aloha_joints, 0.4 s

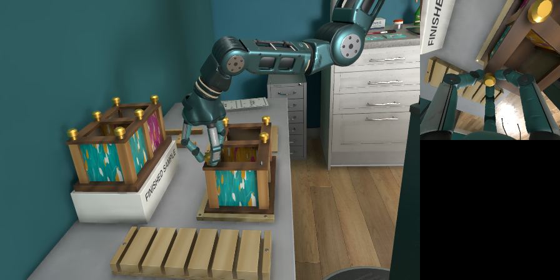R joints -87 25 76 -19 -66 -150, 141 497 157, 0 0 -100, -52 -85 0, 24, tips 0 -21 152, 17 10 152, -18 10 152. Torso joints 833. Base. Camera -560 735 525, 86 -30 -40, -37 -92 -11
[-1.515, 0.433, 1.331, -0.334, -1.153, -2.611, 0.16, 0.000, -0.021, 0.152, 0.017, 0.010, 0.152, -0.018, 0.010, 0.152, 0.833, 0.000, 0.000, 0.000]

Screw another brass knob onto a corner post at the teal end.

[-1.591, 0.623, 0.995, -0.695, -1.551, -1.670, 0.03, 0.000, -0.006, 0.145, 0.000, 0.000, 0.142, 0.000, 0.000, 0.143, 0.833, 0.000, 0.000, 0.000]
